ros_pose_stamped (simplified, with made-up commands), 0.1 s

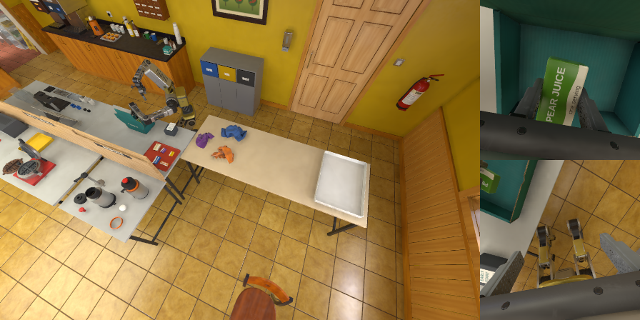R 336 -57 302, 0 0 -100, 0 -100 0, 110. L 486 112 121, 9 10 -99, 72 -70 -1, 46. Base. Camera -258 1919 1733, -13 -49 -86, -96 28 -1
right_pose: {position: {x: 0.3359, y: -0.0566, z: 0.3022}, orientation: {x: 1.000, y: 0.000, z: 0.000, w: 0.000}}
right_gripper: {position: 0.1100}
left_pose: {position: {x: 0.4864, y: 0.1118, z: 0.1212}, orientation: {x: -0.919, y: -0.389, z: -0.060, w: 0.030}}
left_gripper: {position: 0.0462}
base: {forward: 0.0000, left: 0.0000, turn_left: 0.000}

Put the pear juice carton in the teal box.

right_pose: {position: {x: 0.3358, y: -0.0567, z: 0.3022}, orientation: {x: 1.000, y: 0.000, z: 0.000, w: 0.000}}
left_pose: {position: {x: 0.5281, y: 0.0756, z: 0.1212}, orientation: {x: -0.910, y: -0.409, z: -0.063, w: 0.030}}
left_gripper: {position: 0.0433}
